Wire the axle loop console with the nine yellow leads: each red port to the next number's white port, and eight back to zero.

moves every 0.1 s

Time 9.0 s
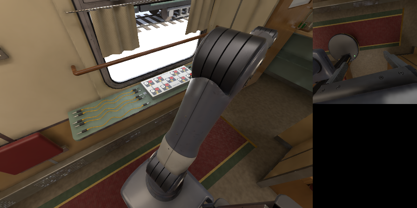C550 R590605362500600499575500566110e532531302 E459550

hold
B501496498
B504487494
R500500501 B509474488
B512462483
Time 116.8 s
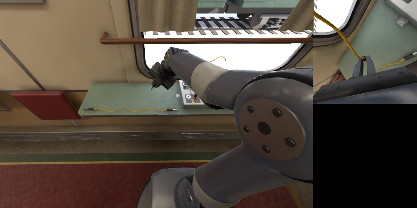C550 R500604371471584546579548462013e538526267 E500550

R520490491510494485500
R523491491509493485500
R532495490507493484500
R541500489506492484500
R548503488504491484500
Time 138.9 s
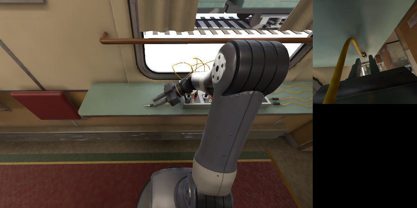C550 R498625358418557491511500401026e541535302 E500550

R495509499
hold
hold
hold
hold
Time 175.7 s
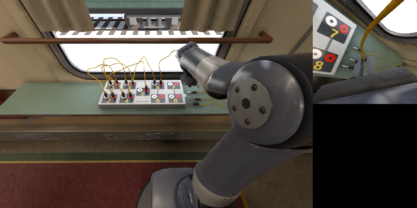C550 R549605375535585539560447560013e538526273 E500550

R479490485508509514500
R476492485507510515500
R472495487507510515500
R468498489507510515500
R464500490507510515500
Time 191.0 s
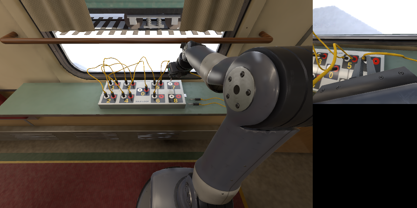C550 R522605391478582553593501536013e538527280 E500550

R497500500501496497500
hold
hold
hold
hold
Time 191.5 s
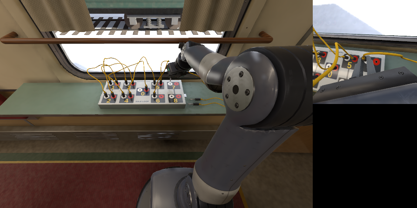C550 R521605391479582553592499538013e538528281 E500550

hold
R501500500
hold
hold
hold
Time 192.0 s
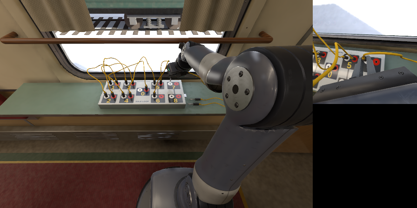C550 R521605391478582553592500538013e538528281 E500550

R501500499
R501504499
R501507499499500499500
R500510499
R500511499
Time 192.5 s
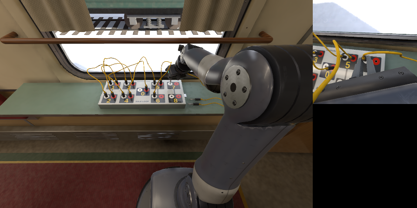C550 R521609391479583552592499538013e538528282 E500550

R500510499
R501506500
R501503499
hold
hold
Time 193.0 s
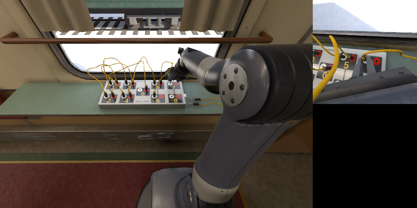C550 R521612391479582553592499538013e538528283 E500550

hold
hold
R501503499
R501507499
R501511499
R501515499
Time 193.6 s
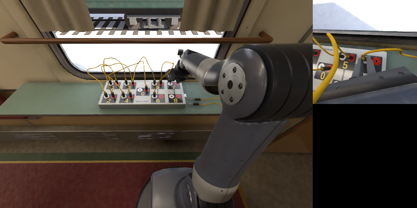C550 R521614391479582553592499538013e538528284 E500550

R501517499
R501519499
R501518499
R501517499
R501517499497501499500
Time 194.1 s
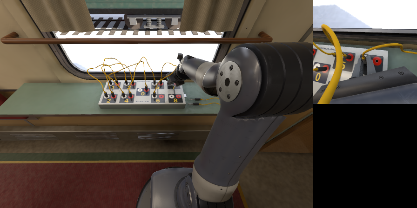C550 R521618392478581555592499538013e538529286 E500550

R501515499
R501507498
R501498498
R501496498
hold
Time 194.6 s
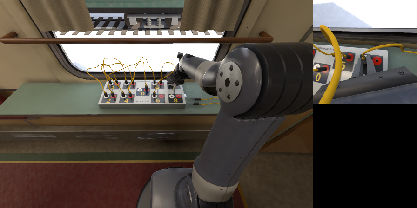C550 R521618391480583553593499537013e538529285 E500550

hold
R501496499500500500510
R501496499500500500508
hold
hold
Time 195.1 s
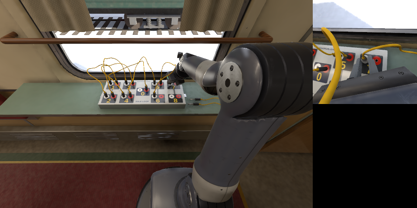C550 R521617391480583552593499537021e538529285 E500550

R501500497
R503500493
R508498488500499499500
R516495483499498498500
R526493483497496495505
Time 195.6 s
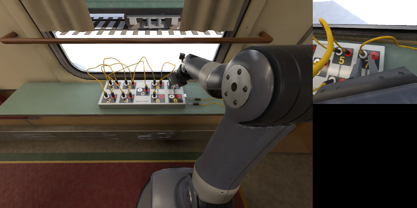C550 R524616387480583552592498538021e539528281 E500550

R534491490494494490500
R537492496492492487500
R536493497492491486500
R530496495492490486500
R522498493491490486500
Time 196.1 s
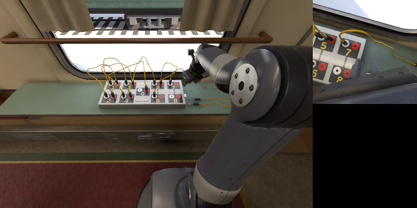C550 R543612382493592538583484554026e541528281 E500550

R517498492491491486500
R515498491492491486500
R515499490492490486500
R515499491492490486500
R516499491491491486500
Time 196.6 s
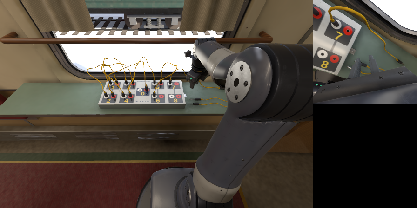C550 R551612378512596523566475571026e540528284 E500550

R516499491491491486500
R515499491492490487500
R515498490492490487500
R516499491492491486500
R516499493492491486500
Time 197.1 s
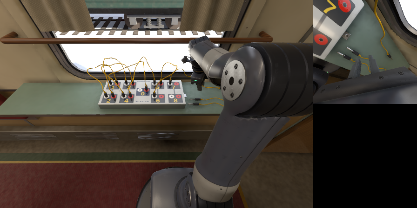C550 R560611373534593512545473585026e539529286 E500550

R515500497491491486500
R516501502491490486500
R516502508492490486500
R516502511492490486500
R516502512492491486500
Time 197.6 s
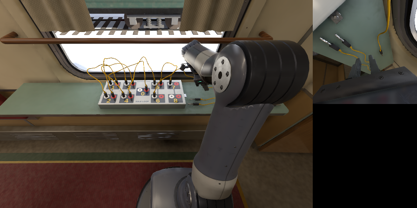C550 R568612375555583506522479595026e538531293 E500550

R516502512492491487500
R516503513492490486500
R516503513492490486500
R515505512492490486500
R515508511492490486500
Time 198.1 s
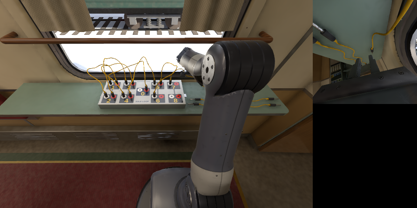C550 R577613382574567506500491600026e537536303 E500550

R512509509493492488500
R509507506495494492500
R505504503497496495500
hold
hold
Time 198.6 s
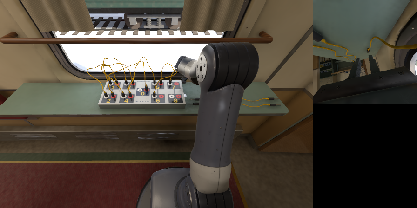C550 R581617385582557508490501599026e536539309 E500550

hold
R507502501500501500500
R515505504500503500500
R524508507500504500500
R529510508501504500500
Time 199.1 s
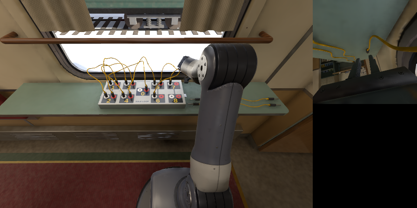C550 R587619387582557505494501600026e539541312 E500550

R530512508501504500500
R528512508500504500500
R521514505500503500500
R513514502
R506510500
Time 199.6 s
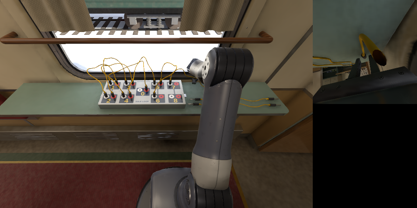C550 R599626391582557500499500600026e544547319 E500550

R503506499
R501503499
hold
hold
hold
R500500499500500500474
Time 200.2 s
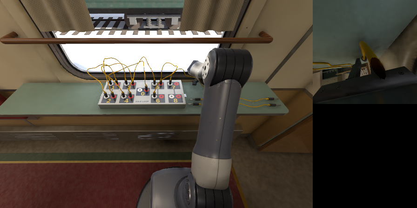C550 R600628391582557501499500600026e544548320 E500550

hold
hold
hold
hold
hold
R500498499501501501500
